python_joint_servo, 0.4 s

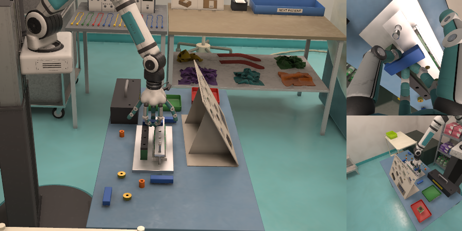R joints 36 39 108 0 33 64, 471 -294 903, 0 0 -100, -17 -99 0, 23, tips 0 -21 147, 90 -29 144, 9 16 146, -9 16 146, -95 -31 143. Torso joints 760. Base. Camera 204 -1991 1802, 18 87 -45, 98 -18 4
arm.servo_j([0.622, 0.687, 1.886, 0.000, 0.571, 1.119])
arm.gripper.move(0.023)
arm.move_thumb(0.000, -0.021, 0.147)
arm.move_index(0.090, -0.029, 0.144)
arm.move_middle(0.009, 0.016, 0.146)
arm.move_ring(-0.009, 0.016, 0.146)
arm.move_little(-0.095, -0.031, 0.143)
torso.move(0.760)
base.move(0.000, 0.000, 0.000)

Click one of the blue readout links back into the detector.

arm.servo_j([0.621, 0.684, 1.885, -0.003, 0.575, 1.122])
arm.gripper.move(0.030)
arm.move_thumb(0.000, -0.024, 0.146)
arm.move_index(0.094, -0.030, 0.142)
arm.move_middle(0.012, 0.019, 0.145)
arm.move_ring(-0.012, 0.019, 0.145)
arm.move_little(-0.098, -0.033, 0.141)
